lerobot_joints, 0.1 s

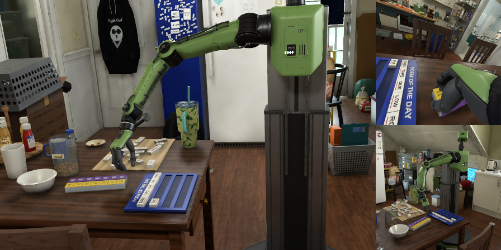R joints -49 75 66 20 104, 279 -626 82, 11 23 -97, 90 -43 0, 33, tips 15 23 124, 24 70 126, 6 71 125, -10 40 66. Torso joints 762. Base. Camera 1603 17 653, -92 -27 -28, -26 96 -7
{"j1.pos": -49.4, "j2.pos": 75.4, "j3.pos": 65.6, "j4.pos": 19.8, "j5.pos": 104.2, "grip.pos": 34, "thumb_x.pos": 14.7, "thumb_y.pos": 22.9, "thumb_z.pos": 124.0, "index_x.pos": 24.0, "index_y.pos": 70.4, "index_z.pos": 125.5, "middle_x.pos": 6.4, "middle_y.pos": 70.5, "middle_z.pos": 125.4, "ring_x.pos": -10.2, "ring_y.pos": 40.2, "ring_z.pos": 66.0, "t1.pos": 762.3, "forward.pos": 0.0, "left.pos": 0.0, "turn_left.pos": 0.0}

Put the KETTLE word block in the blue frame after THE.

{"j1.pos": -51.9, "j2.pos": 76.3, "j3.pos": 55.7, "j4.pos": 30.2, "j5.pos": 103.6, "grip.pos": 34, "thumb_x.pos": 14.8, "thumb_y.pos": 22.8, "thumb_z.pos": 124.0, "index_x.pos": 24.0, "index_y.pos": 71.0, "index_z.pos": 124.9, "middle_x.pos": 6.3, "middle_y.pos": 70.3, "middle_z.pos": 124.8, "ring_x.pos": -10.2, "ring_y.pos": 40.2, "ring_z.pos": 66.1, "t1.pos": 762.3, "forward.pos": 0.1, "left.pos": 0.0, "turn_left.pos": 0.0}
